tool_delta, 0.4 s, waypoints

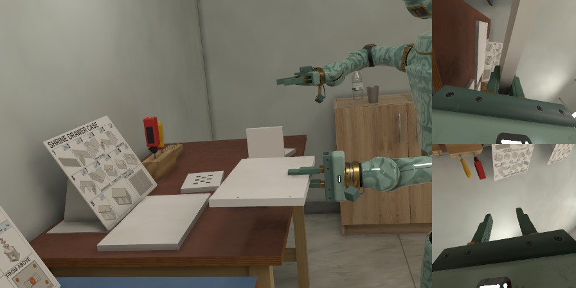R 228 197 1899, -95 0 -32, 31 -2 -95, 50. L 146 352 1183, -98 -1 22, 1 -100 1, 17. Base. Camera 1297, -2 21 98, 99 11 0

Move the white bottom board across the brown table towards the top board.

R500500499500500500500 L500404501501500499483 B500501500
